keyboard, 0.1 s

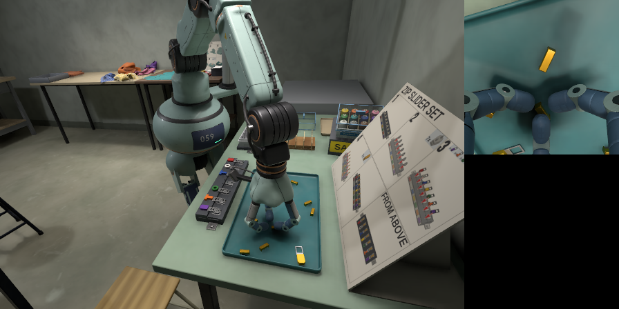R 57 422 416, -1 100 0, 87 1 50, 16, tips 0 -17 133, 14 8 133, -14 8 133. Base. Camera 433, -4 48 88, 100 8 0

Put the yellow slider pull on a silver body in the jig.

> a2 w2 x1
